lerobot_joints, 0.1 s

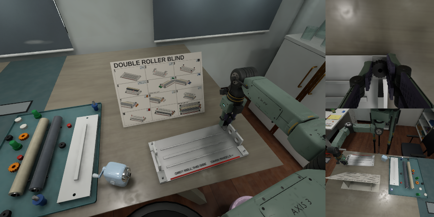R joints 73 93 -92 88 -87 88 -4, 721 -272 784, 0 0 -100, 33 -95 0, 21. Torso joints 610. Base. Head 2 45. Camera 238 3 1342, 71 2 -70, 3 -100 0
{"j1.pos": 72.8, "j2.pos": 92.6, "j3.pos": -92.4, "j4.pos": 88.2, "j5.pos": -87.1, "j6.pos": 87.8, "j7.pos": -3.8, "grip.pos": 18, "t1.pos": 609.7, "forward.pos": 0.0, "left.pos": 0.0, "turn_left.pos": 0.0, "pan.pos": 1.8, "tilt.pos": 44.7}

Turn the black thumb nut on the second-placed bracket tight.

{"j1.pos": 72.9, "j2.pos": 92.8, "j3.pos": -92.6, "j4.pos": 88.1, "j5.pos": -86.9, "j6.pos": 87.6, "j7.pos": 2.1, "grip.pos": 31, "t1.pos": 609.7, "forward.pos": 0.0, "left.pos": -0.1, "turn_left.pos": 0.0, "pan.pos": 1.9, "tilt.pos": 44.8}
